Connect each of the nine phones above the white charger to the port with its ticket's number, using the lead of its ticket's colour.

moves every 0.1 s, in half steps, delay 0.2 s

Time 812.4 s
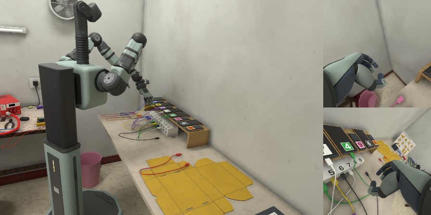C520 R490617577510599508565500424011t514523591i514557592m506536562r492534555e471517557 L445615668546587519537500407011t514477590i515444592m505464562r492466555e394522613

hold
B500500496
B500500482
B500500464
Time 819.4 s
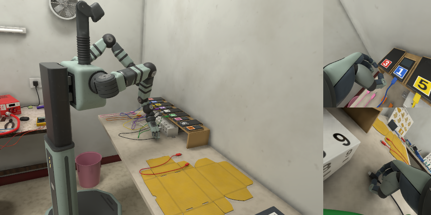C520 R507663551511599504538500407002t515527590i516548592m506537554r492535548e487556552 L481615649549587506511500401011t514477590i515444592m505464562r492466555e417522610

R538422477497494505500
R555422471497494505500i499490494
R567434478497496505500
R572450489498498504500
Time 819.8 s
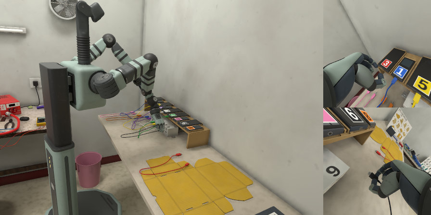C520 R514648547508600503541499409002t515528591i515548592m506538553r492536547e489542546 L481615649549587506511500401011t514477590i515444592m505464562r492466555e417522610

R566470502499498502500
R555486510
R540494509
R526494506
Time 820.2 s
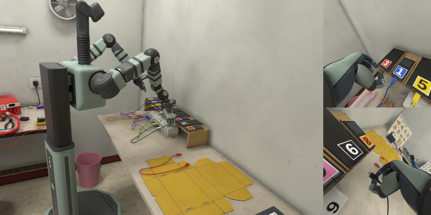C520 R529639546505600502543500410002t515527591i515548592m506538553r492536547e490535540 L481615649549587506511500401011t514477590i515444592m505464562r492466555e417522610

R513496502
hold
hold
hold
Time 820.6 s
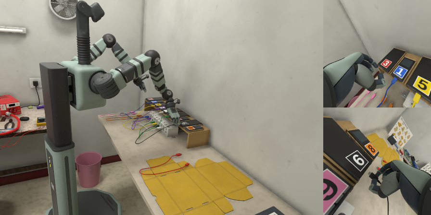C520 R534638547505600502543499410002t515527591i515548592m506538553r492536547e491537540 L481615649549587506511500401011t514477590i515444592m505464562r492466555e417522610

hold
hold
R496500500
hold
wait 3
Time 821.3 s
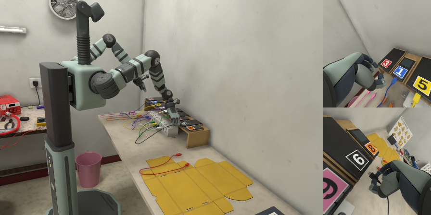C520 R534638547505600502543499410002t515527591i515548592m506538553r492536547e491537541 L481615649549587506511500401011t514477590i515444592m505464562r492466555e417522610

hold
R501500498500498496500
R505500498500496491500
R507500499500496491500
R507500499500498491500
hold
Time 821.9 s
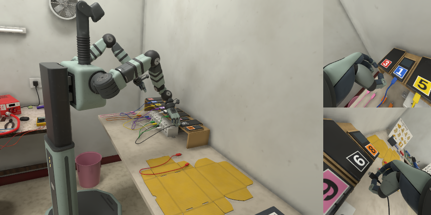C520 R535638547509600502544498410002t515527591i515548592m506538553r492536547e491538541 L481615649549587506511500401011t514477590i515444592m505464562r492466555e417522610

hold
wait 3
R498500499
R500500500
hold
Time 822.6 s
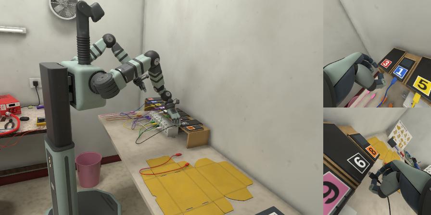C520 R536639547512599502545496411002t515527591i515548592m506538553r492536547e491538542 L481615649549587506511500401011t514477590i515444592m505464562r492466555e417522610

R502498501
R502498501
R502498501
hold
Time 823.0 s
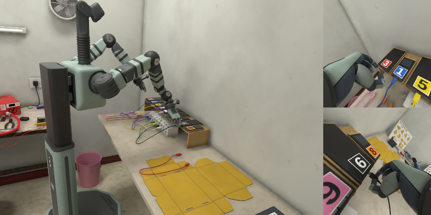C520 R537639547512599502545496411002t515527591i515548592m506538553r492536547e491539542 L481615649549587506511500401011t514477590i515444592m505464562r492466555e417522610

R502498501
hold
hold
hold
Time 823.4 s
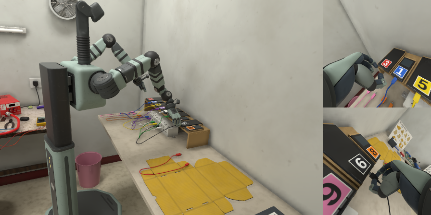C520 R537639547512599502545496411002t515527591i515548592m506538553r492536547e491539542 L481614649549587506511500401011t514477590i515444592m505464562r492466555e417522610

Rt502513493i503486491
R501498503t502514492i503485490
R501496503498498499500t502515492
R503496504496498498500
R504498502504500502500
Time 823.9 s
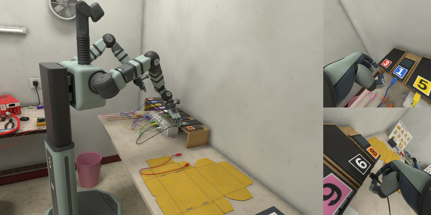C520 R537639547512599502545496411002t515528591i515548592m506538553r492536547e491539542 L481614649549587506511500401011t514477590i515444592m505464562r492466555e417522610

R504500502511502505500
R503498504506502501500
R504498504499504497500
hold
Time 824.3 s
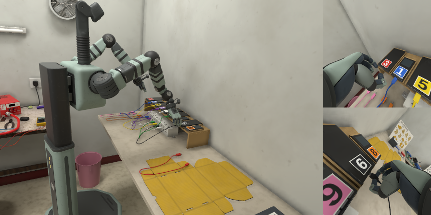C520 R537639548511599503545498411002t514528591i516548592m506538553r492536547e491538541 L481615649549587506511500401011t514477590i515444592m505464562r492466555e417522610

hold
hold
hold
R503496504500506500500t505517490i504482487
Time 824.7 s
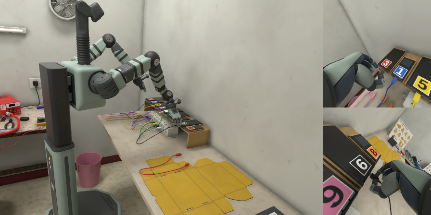C520 R538639548512599503543498410002t513528590i516548592m506538553r492536547e491539542 L481614648549587506511500401011t514477590i515444592m505464562r492466555e417523610

R504496506500512500500t505521487i504479484
R504496506498512499500i505479483
R506496505499512497500t506522487
R506496505503510499500t506522486
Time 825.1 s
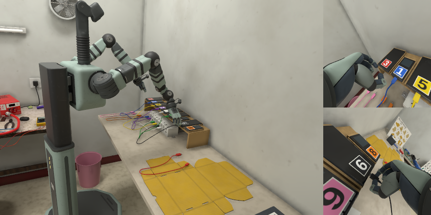C520 R538638548511599503539498408002t513528590i515548592m506538553r492536547e491540542 L481614648549587506511500401011t514477590i515444592m505464562r492466555e417523610

R508496506506508501500
R508496506503506499500
R509496509499506497500
hold
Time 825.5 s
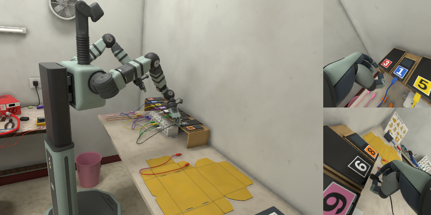C520 R538638548511599503532499405002t512528591i515548593m506538553r492536547e492541542 L481614648549587506511500401011t514477590i515444592m505464562r492466555e417523610

hold
hold
R508498506500502500500t507524484i506476479
R508498506498504499500t508525482i507475477
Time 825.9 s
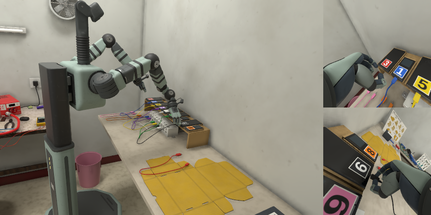C520 R538638549512599501529498404002t512528591i515548593m506538553r492536547e491542543 L481614648549587506511500401011t514477590i515444592m505464562r492466555e417523610

R510498507497506496500
R512498508499506497500
R513498509499506497500t508525482
R516498508499506497500t507525481
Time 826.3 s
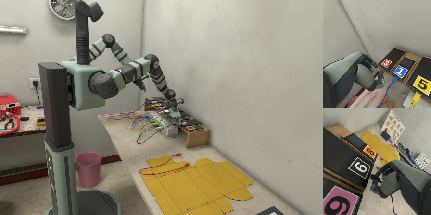C520 R538638549512599500527497404002t512529591i515548593m506538553r492536547e491544545 L481614648549587506511500401011t514477590i515444592m505464562r492466555e417523610

R513500506501506498500
R508498506501506498500
R506498505
hold
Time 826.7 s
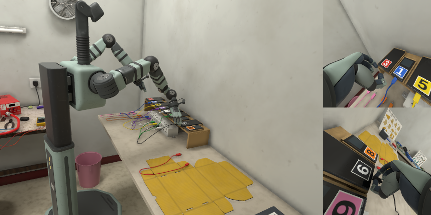C520 R540638550513599498521495402001t511529590i515549593m506538553r492536547e490546546 L481615649549587506511500401011t514477590i515444592m505464562r492466555e417523610

hold
hold
hold
R504498502
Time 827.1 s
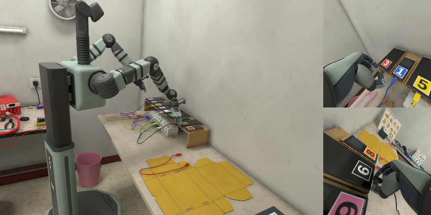C520 R540638550513599498520495402001t511529590i515549593m506538553r492536547e490547547 L481614648549587506511500401011t514477590i515444592m505464562r492466555e417523610

R502498501
R501498498
Rt506520487i505479483
Rt502507497i501492496
Rt500499500i500501500
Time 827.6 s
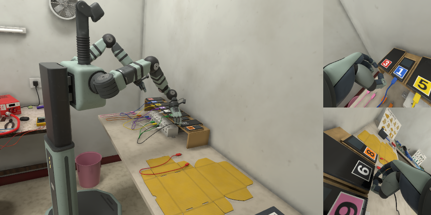C520 R540638550513599498520495402001t511529590i515549593m506538553r492536547e490546546 L481615649549587506511500401011t514477590i515444592m505464562r492466555e417523610

hold
R498498499t501499500i500501500
Rt501499500i500501500
Rt501497500i500503500
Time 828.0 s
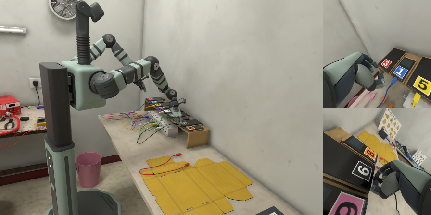C520 R540638550514599498520495402003t510528590i515550594m506538553r492536547e490546546 L481615649549587506511500401011t514477590i515444592m505464562r492466555e417522610

Rt501493500i499507499m500499503r500499502
Rt502495500i499505498m500499506r500499504
Rt503497500i500502498m500499506r500499505
Rt503499500i500499499m500500505r500499505
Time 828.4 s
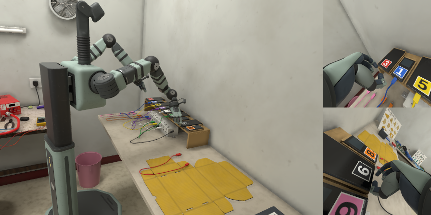C520 R540638550514599498520495402009t511524590i515555593m506537555r492536548e490546546 L481615649549587506511500401011t514477590i515444592m505464562r492466555e417522610

Rt504499500m499500504r500499504
R498500499r500499503
R494502495504492491500t504500501
R488504492509486482500m500500501r500500501
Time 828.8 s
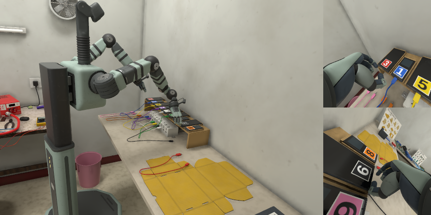C520 R540638550513599498520495402010t513523590i514555592m505537561r492534554e491546546 L481614649549587506511500401011t514477590i515444592m505464562r492466555e417522610

R485504490511482479500r500500501
R482504491511482479500t500501500
R481502493511482479500t498502500
R484502492511482479500
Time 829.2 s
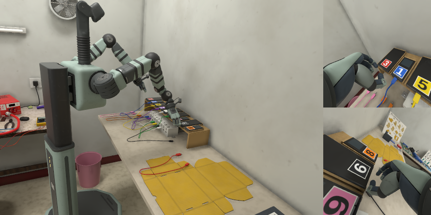C520 R538639549526596507530498405010t516523591i514555592m505536562r492534555e491541542 L481615649549587506511500401011t514477590i515444592m505464562r492466555e417522610

R485504490511482479500
R484504492510484480500
R489502495506490487500
hold
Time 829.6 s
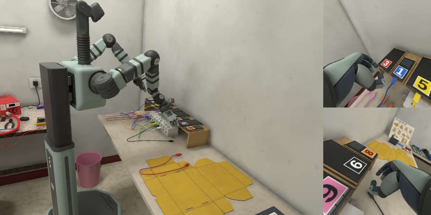C520 R535639547539590519543500410008t515525591i514555592m505536562r492534555e491538541 L481615649549587506511500401011t514477590i515444592m505464562r492466555e417522610

hold
R498498499
R496500498t500497500i500502500
R487508494t500496500i500503500
R479520492500502500500
